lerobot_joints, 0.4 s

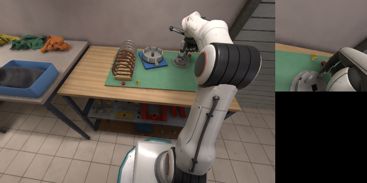R joints 5 24 79 -39 55 28, 767 -114 835, 0 0 -100, 81 -59 0, 48, tips 22 19 177, 22 114 178, 9 61 95, -14 58 85, -30 58 76. Torso joints 253. Base. Head 5 52. Camera 17 163 1313, 62 6 -78, 9 -100 0
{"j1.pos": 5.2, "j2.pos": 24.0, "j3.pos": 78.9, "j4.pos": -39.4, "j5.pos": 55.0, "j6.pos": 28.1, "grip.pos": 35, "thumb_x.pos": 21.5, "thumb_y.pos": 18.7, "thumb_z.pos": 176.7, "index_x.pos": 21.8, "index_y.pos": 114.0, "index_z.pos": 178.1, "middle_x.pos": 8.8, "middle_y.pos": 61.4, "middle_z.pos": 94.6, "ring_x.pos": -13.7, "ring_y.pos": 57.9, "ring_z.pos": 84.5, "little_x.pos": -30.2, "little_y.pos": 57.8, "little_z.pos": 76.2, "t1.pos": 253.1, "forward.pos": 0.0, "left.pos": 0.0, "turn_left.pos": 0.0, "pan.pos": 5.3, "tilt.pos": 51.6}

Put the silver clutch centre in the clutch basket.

{"j1.pos": 4.9, "j2.pos": 23.4, "j3.pos": 75.6, "j4.pos": -39.5, "j5.pos": 59.2, "j6.pos": 25.2, "grip.pos": 24, "thumb_x.pos": 24.5, "thumb_y.pos": 57.2, "thumb_z.pos": 168.8, "index_x.pos": 25.6, "index_y.pos": 75.3, "index_z.pos": 169.3, "middle_x.pos": 8.8, "middle_y.pos": 63.6, "middle_z.pos": 89.9, "ring_x.pos": -14.8, "ring_y.pos": 60.3, "ring_z.pos": 80.0, "little_x.pos": -30.5, "little_y.pos": 59.4, "little_z.pos": 72.2, "t1.pos": 253.2, "forward.pos": 0.0, "left.pos": -0.1, "turn_left.pos": 0.0, "pan.pos": 5.3, "tilt.pos": 51.6}
